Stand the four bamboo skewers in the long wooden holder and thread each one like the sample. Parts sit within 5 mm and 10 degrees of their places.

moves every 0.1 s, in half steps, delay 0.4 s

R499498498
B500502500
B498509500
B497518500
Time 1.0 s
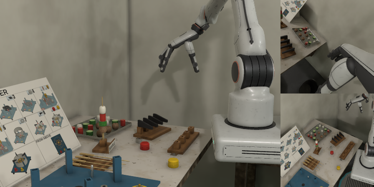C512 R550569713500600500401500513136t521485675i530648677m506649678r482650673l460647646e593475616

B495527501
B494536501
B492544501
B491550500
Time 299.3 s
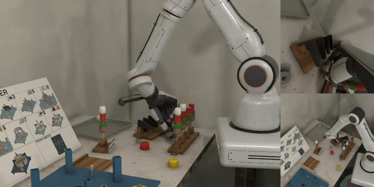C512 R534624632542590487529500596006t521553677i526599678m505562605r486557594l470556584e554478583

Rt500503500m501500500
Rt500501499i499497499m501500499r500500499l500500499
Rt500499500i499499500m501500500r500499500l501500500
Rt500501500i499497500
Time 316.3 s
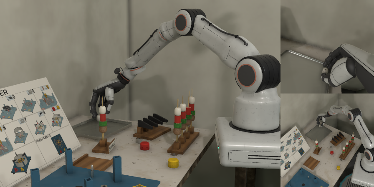C512 R454621692482594471416500554025t522543677i533589678m509589678r486557594l469555585e552512625

Rt500505500i500494500m500496500
Rt500505500i500494500m500495500
Rt500505500i500494500m500495500
Rt500500499i500499499m500499500
Rt500504498i499497498r500500498l501500498
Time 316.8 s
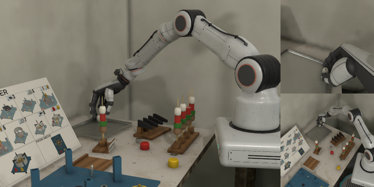C512 R454622692481594472416499554021t522545677i534587678m509588678r486557594l469555585e551512625

Rt500505498m500500499r500500496l501501496
Rr500500496
Ri500497500m500499500r500500496l501501496
Rr500501496l500501497
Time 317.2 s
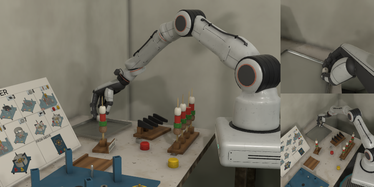C512 R454622692481594472416499554017t522546677i534584679m509584678r486557594l469555585e551512625

hold
R503496496
R503474496
R504448496500498500500
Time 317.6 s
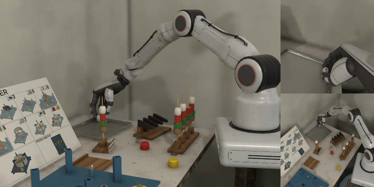C512 R454622692481594472416499554016t521547676i534584678m509585677r486557589l470556580e551513625

R519426488501490502500
R538424474500482500500
R558430460500472500500
R571440449500464500500
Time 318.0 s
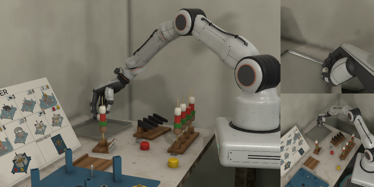C512 R454620692482594471416500554016t521547676i534584679m509585678r486558587l469557579e552511625

R576448446497460499500
R578446445497460499500
R577446444497460499500t502504500m500498499r500501499l501500499
R575446444497460499500
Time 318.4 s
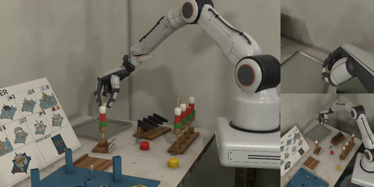C512 R464604686485594471408498540016t521547676i534584679m509585678r486558587l469557579e557501621

R575448444497460499500
R577446444497460499500
R575448444496460497500
R575450444498460496500
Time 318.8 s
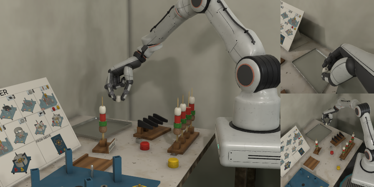C512 R480593674494595469401498512016t521547677i534584679m509585678r486559587l470557578e565491617

R575454444499460498500
R575456444497460499500
R575460444496460497500
R571468446496462497500
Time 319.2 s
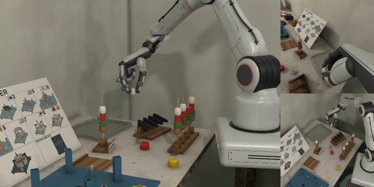C512 R496582662504595469401498483016t522547677i534584679m509584678r486559586l470557578e572483611

R571472446496460497500
R571476446496460497500
R570480447496462497500
R568484448499462498500
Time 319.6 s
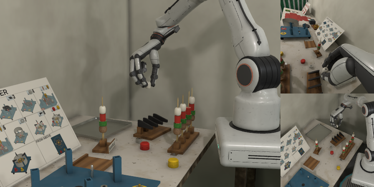C512 R512574651512595472410499456016t522547677i534584679m509584678r486559586l470557578e577477604

R570488447499460498500
R568492448496460497500
R568496448496460497500
R564500450499464498500
